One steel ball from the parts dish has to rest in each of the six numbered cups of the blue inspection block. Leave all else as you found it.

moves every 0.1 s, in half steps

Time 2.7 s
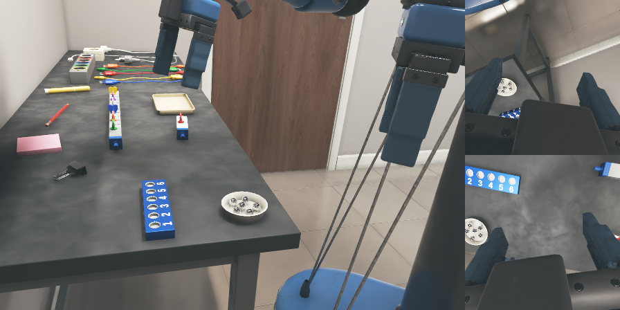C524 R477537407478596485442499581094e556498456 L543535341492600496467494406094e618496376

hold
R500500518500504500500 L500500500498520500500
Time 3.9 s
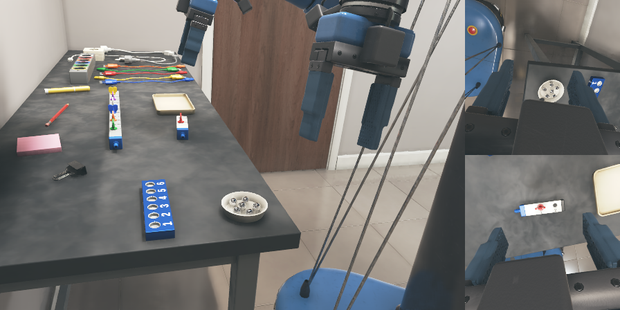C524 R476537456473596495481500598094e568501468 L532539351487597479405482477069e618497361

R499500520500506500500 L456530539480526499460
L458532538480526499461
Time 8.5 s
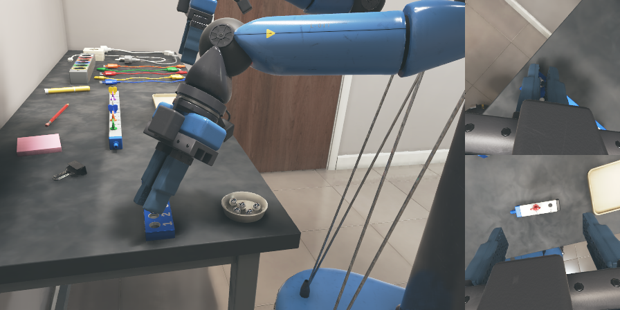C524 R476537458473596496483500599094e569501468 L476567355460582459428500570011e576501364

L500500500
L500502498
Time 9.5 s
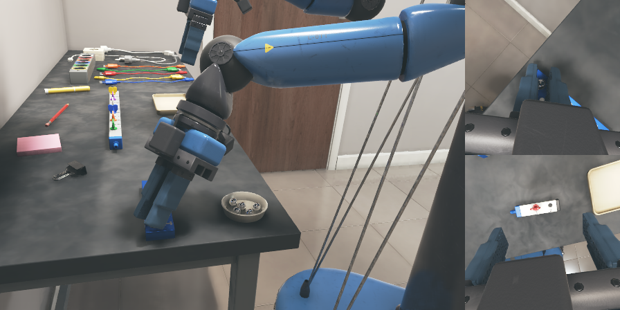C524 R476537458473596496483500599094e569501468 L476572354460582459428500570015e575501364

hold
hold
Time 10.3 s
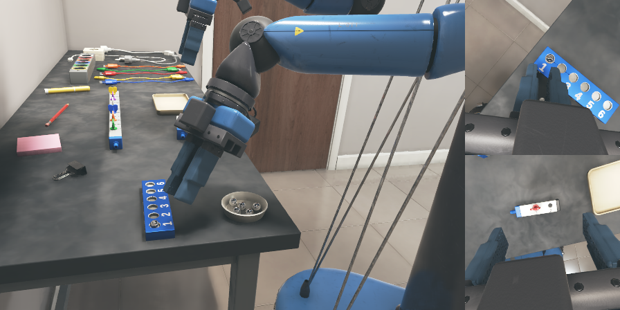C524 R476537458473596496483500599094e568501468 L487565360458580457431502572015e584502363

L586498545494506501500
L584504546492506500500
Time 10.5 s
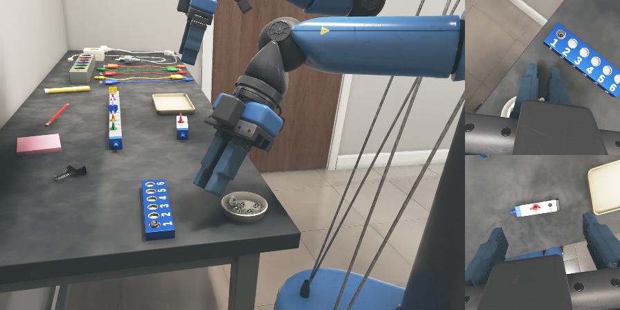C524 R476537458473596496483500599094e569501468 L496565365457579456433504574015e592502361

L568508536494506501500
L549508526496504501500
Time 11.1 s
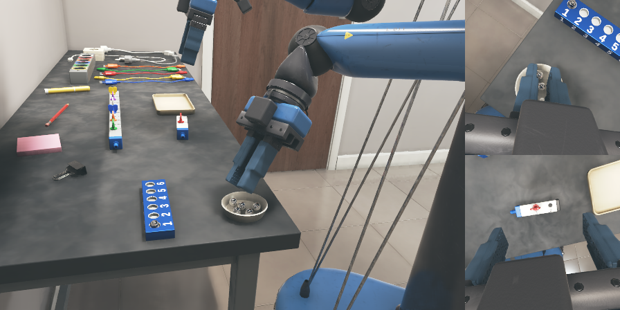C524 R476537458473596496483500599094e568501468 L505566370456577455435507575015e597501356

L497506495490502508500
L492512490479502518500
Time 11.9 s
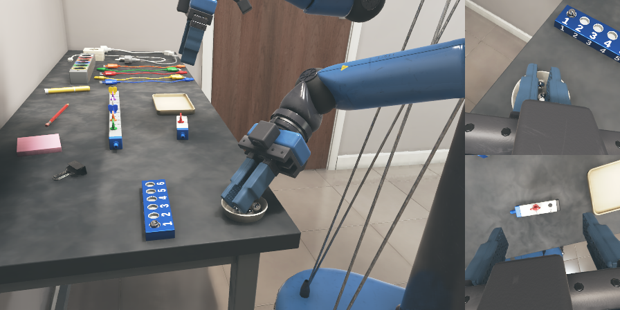C524 R476537458473596496483500599094e569501468 L503572368444560443435511575015e593501358

L500506498
hold
L500500500500500500496
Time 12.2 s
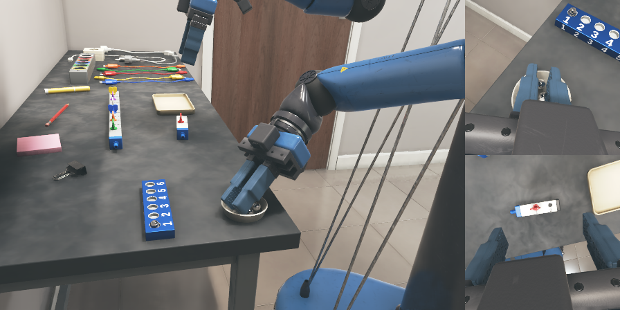C524 R476537458473596496483500599094e569501468 L503573368444560443435511575015e593502358

L500500500
hold
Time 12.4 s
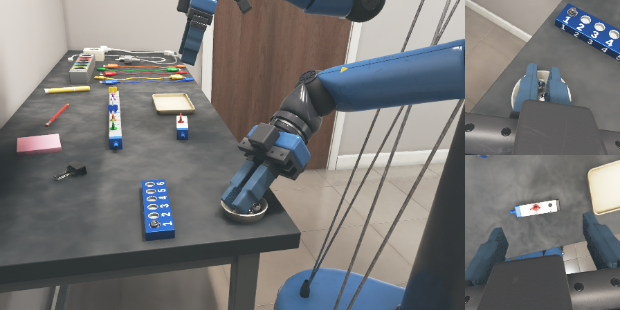C524 R476537458473596496483500599094e569501468 L503573368444560443435511575012e593502358

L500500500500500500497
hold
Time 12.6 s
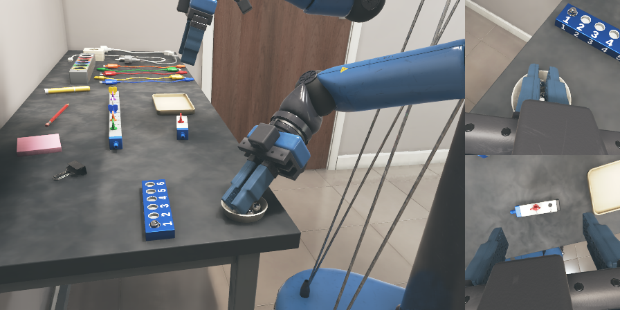C524 R476537458473596496483500599094e569501468 L503573368444560443435511575011e593502358

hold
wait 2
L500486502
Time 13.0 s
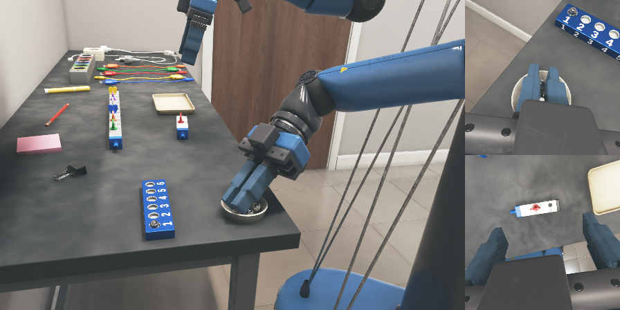C524 R476537458473596496483500599094e569501468 L503573368444560443435511575011e593502358

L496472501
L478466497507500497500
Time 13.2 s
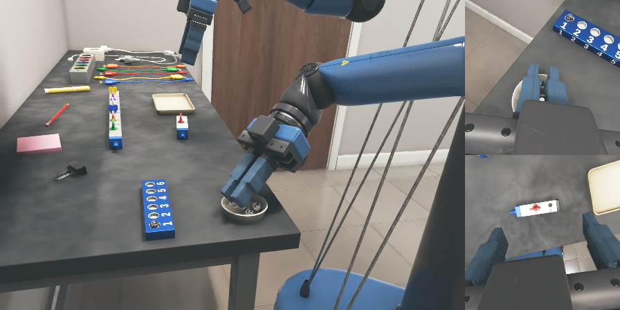C524 R476537458473596496483500599094e569501468 L502569368444560443435511575011e594501358

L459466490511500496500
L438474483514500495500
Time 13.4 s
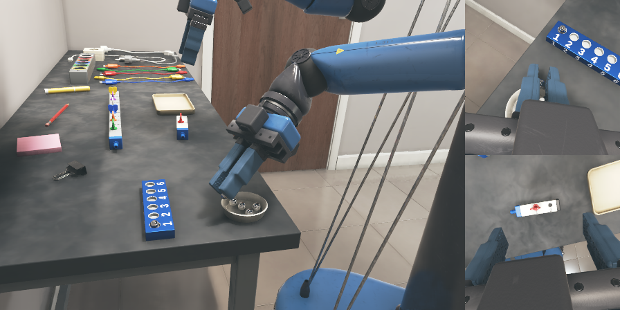C524 R476537458473596496483500599094e569501468 L497566367445564446435508576012e594501358

L421486479516500493500
L415496476516498493500
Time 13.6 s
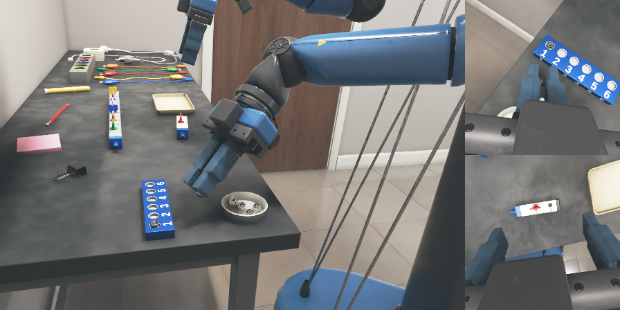C524 R476537458473596496483500599094e569501468 L488565364447569450435505576011e590502361

L419504477516498493500
L433508480514500493500
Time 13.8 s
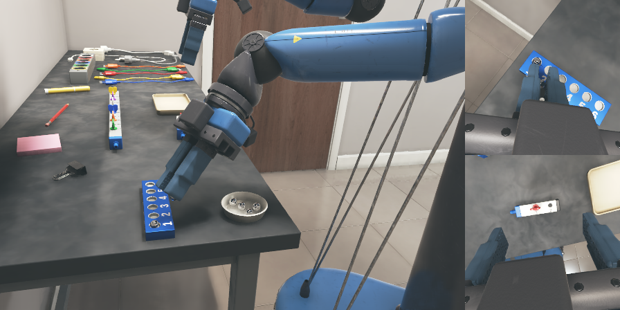C524 R476537458473596496483500599094e569501468 L479565362450573454434502576011e583502364

L452510485514500495500
L477506493
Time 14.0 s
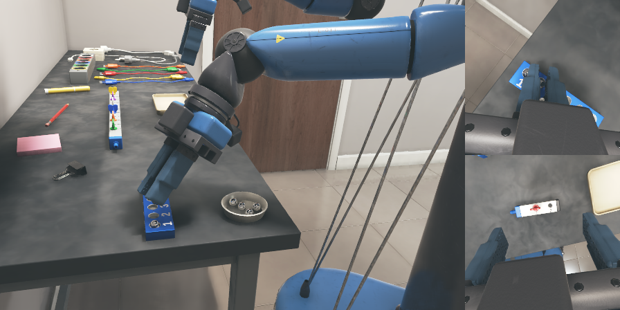C524 R476537458473596496483500599094e569501468 L475566360451576457435501576011e578501365

L494502499
hold
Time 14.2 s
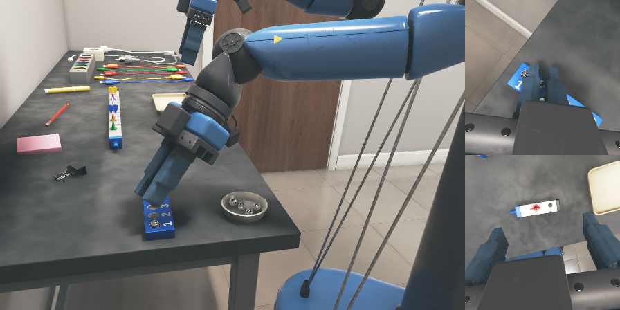C524 R476537458473596496483500599094e569501468 L474567360451576457434500576011e577501365

hold
L500512500
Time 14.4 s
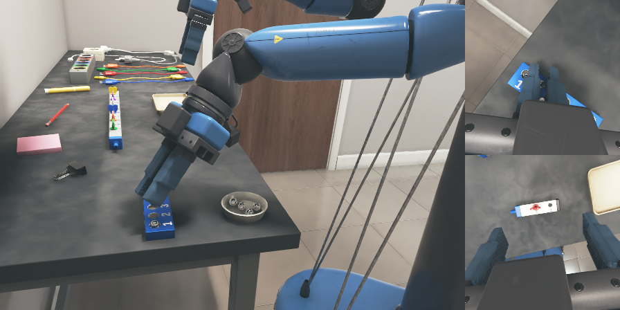C524 R476537458473596496483500599094e569501468 L474567360451576457435500576011e578501365

L500524500
L500522500
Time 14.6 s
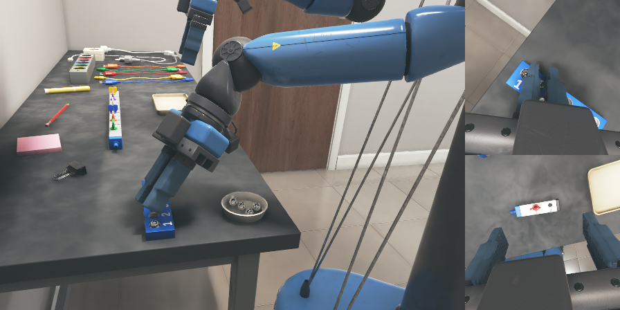C524 R476537458473596496483500599094e569501468 L474570360451576457434500576011e577501365

L500516500500500498504
hold
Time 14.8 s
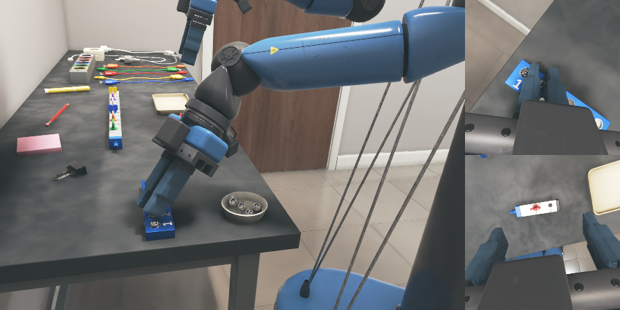C524 R476537458473596496483500599094e569501468 L474572360451576457434500576011e576501365

hold
hold
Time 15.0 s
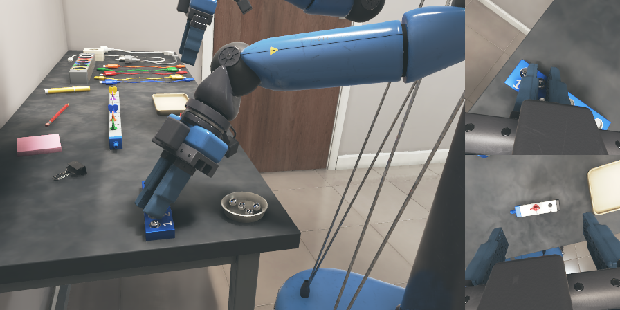C524 R476537458473596496483500599094e569501468 L474572360451576458435500576015e576501365

hold
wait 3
L500490500
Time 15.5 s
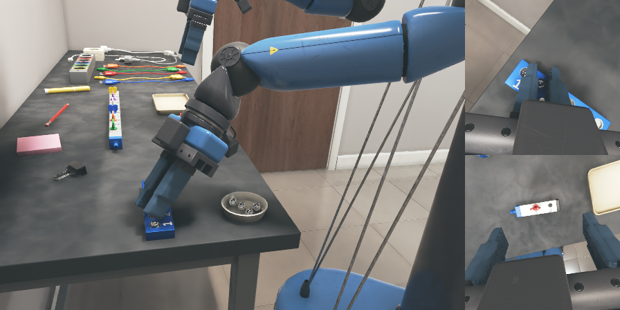C524 R476537458473596496483500599094e568501468 L474572360451576458435500576015e576501365

L504478501500502500500
L521472507500510498500
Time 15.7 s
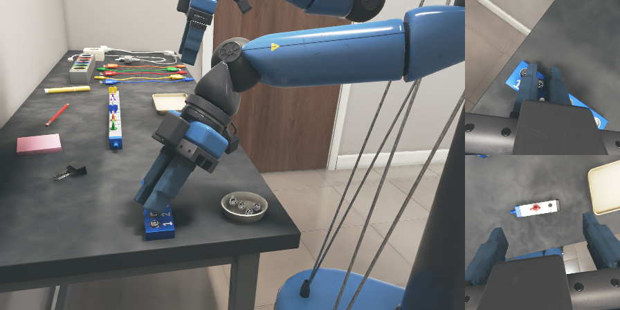C524 R476537458473596496483500599094e569501468 L474569360451576458435500576015e577501365

L541474516501520494500
L559480522500526492500
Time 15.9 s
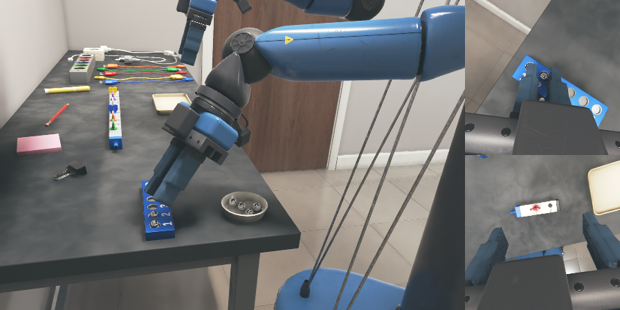C524 R476537458473596496483500599094e568501468 L479566362450578462441501581015e583502363

L572488525500528492500
L578496526500528492500
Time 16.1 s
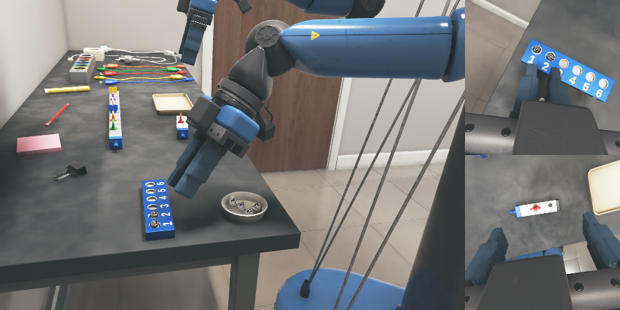C524 R476537458473596496483500599094e569501468 L484565364449579466447503585015e591502361

L578500528500530492500
L578504528500530490500
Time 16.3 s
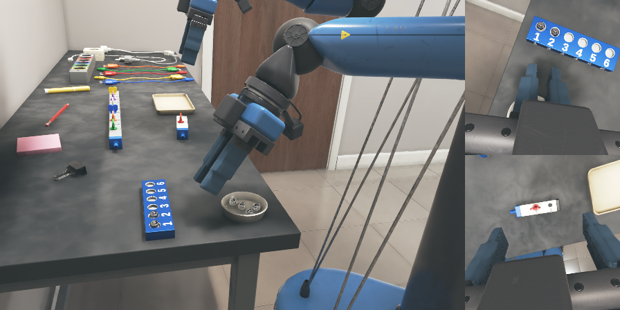C524 R476537458473596496483500599094e569501468 L495565368448581473460505591015e600501358

L576508526502528490500
L562508523502526492500
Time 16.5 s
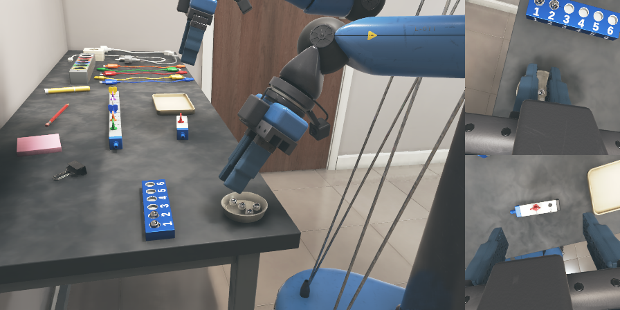C524 R476537458473596496483500599094e569501468 L504565371448583479470506595015e607500355

L545508517501524494500
L524506510501514496500
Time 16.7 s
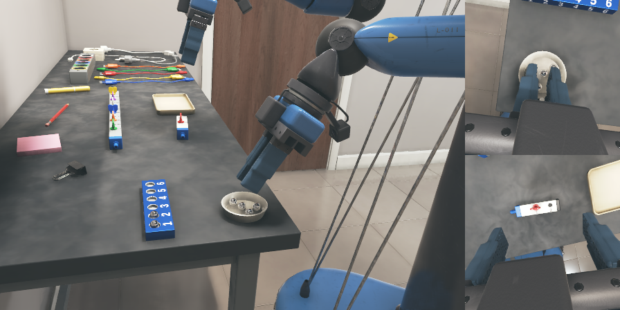C524 R476537458473596496483500599094e568501468 L509566373448584484480506598015e611498353

hold
hold
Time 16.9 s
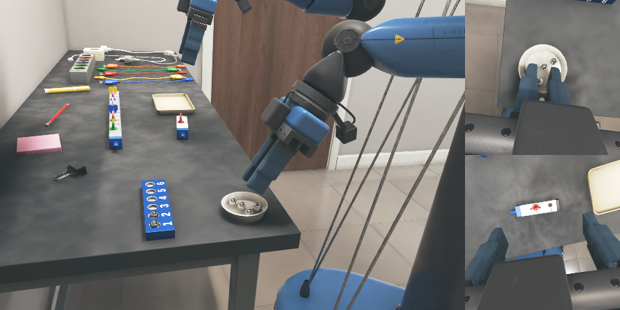C524 R476537458473596496483500599094e569501468 L510567373449584485481506598015e612498352

hold
L500514498494500499500
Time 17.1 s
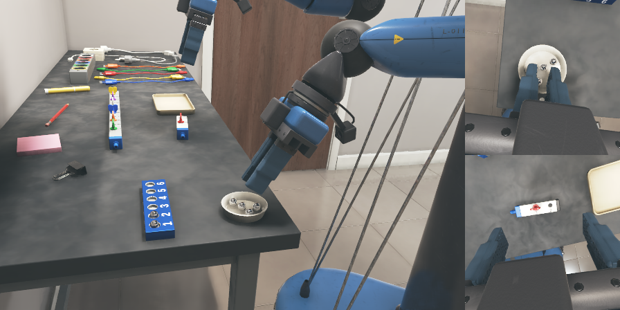C524 R476537458473596496483500599094e569501468 L510567373449585485481506598015e612498352

L500528498490500498500
L500530498
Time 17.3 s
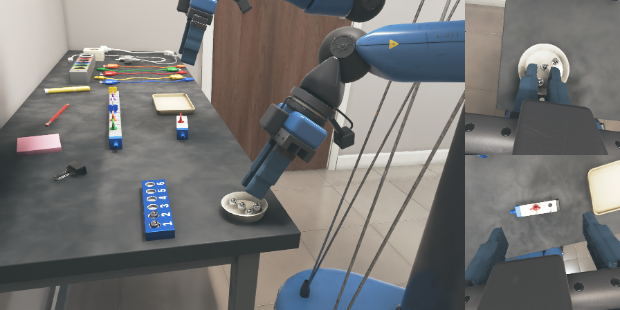C524 R476537458473596496483500599094e569501468 L510570373449584482481510598015e610499352

L500524498
L500516498
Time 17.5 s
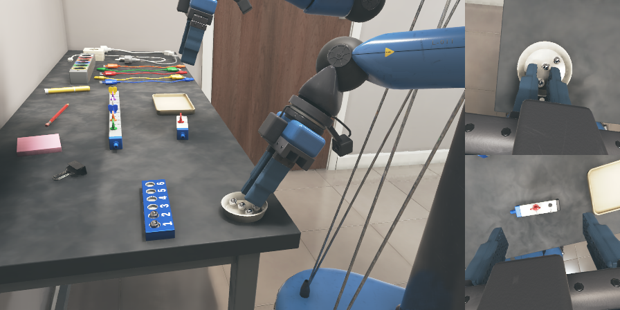C524 R476537458473596496483500599094e569501468 L510573373450584481481511598015e609499353

L500510498
L500506498
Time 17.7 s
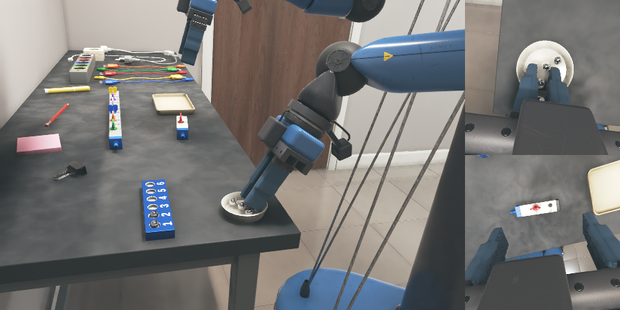C524 R476537458473596496483500599094e569501468 L510574372450584481481510598015e609499353

hold
hold
L500500500500500500496
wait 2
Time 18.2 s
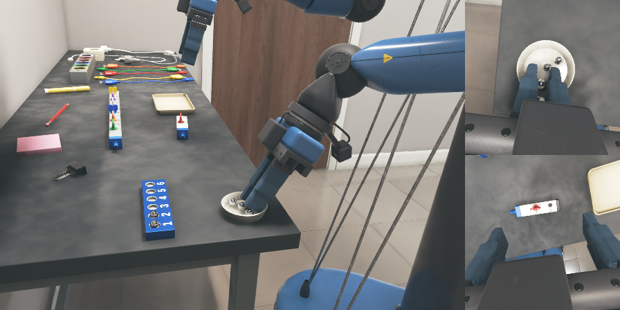C524 R476537458473596496483500599094e569501468 L510574372450584481481510598015e609499353

hold
hold
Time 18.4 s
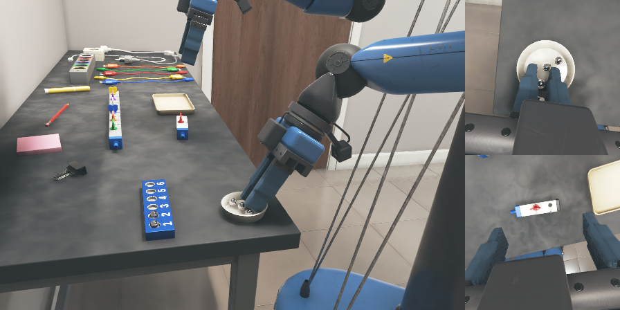C524 R476537458473596496483500599094e569501468 L510574372450584481481510598012e609499353

hold
L500498500500500500497
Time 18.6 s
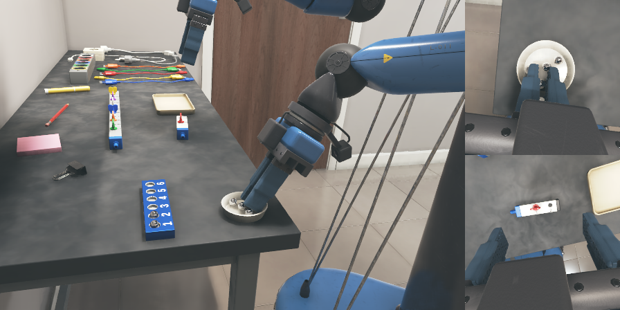C524 R476537458473596496483500599094e569501468 L510574372450584481481510598011e609499353

hold
hold
hold
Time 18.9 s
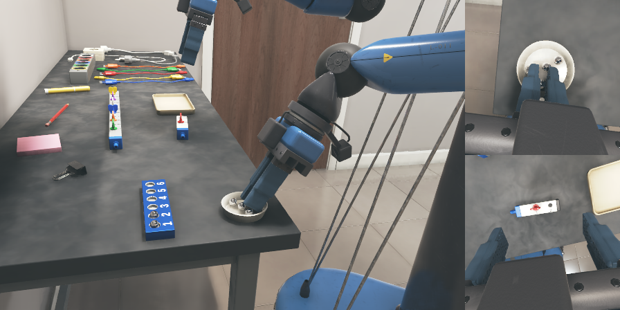C524 R476537458473596496483500599094e569501468 L510574372450584481481510598011e609499353

L501486502
L495472503500502500500
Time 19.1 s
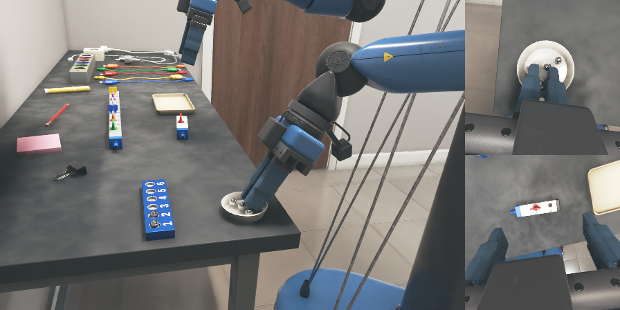C524 R476537458473596496483500599094e569501468 L510574372450584481481510598011e609499353

L471466499502508500500
L442464495505516503500
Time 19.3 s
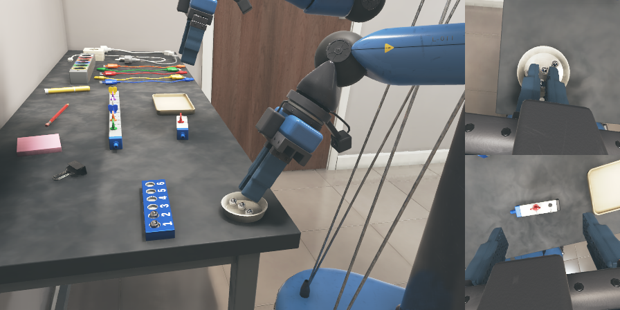C524 R476537458473596496483500599094e569501468 L507569372449584483484510598011e609499354

L416472491507522504500
L398486487507526504500
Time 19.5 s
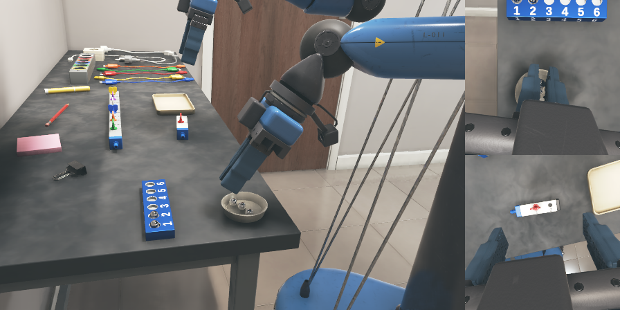C524 R476537458473596496483500599094e569501468 L499566372447584490492507599011e605500357

L391496485507526506500
L393502485507524506500
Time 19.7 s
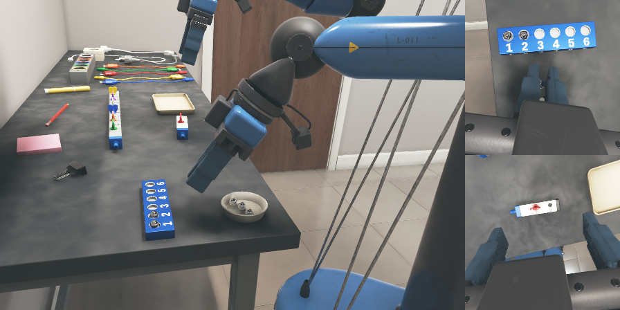C524 R476537458473596496483500599094e569501468 L486566370445583498502504600011e597501361

L413506486507524506500
L437508489505520505500
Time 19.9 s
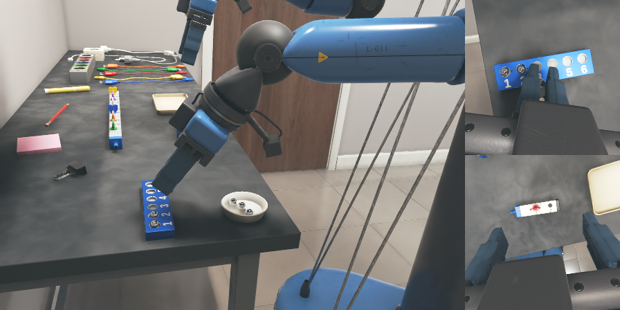C524 R476537458473596496483500599094e569501468 L476566368443582505511501599011e588502362

L468506495503512503500
L492500500
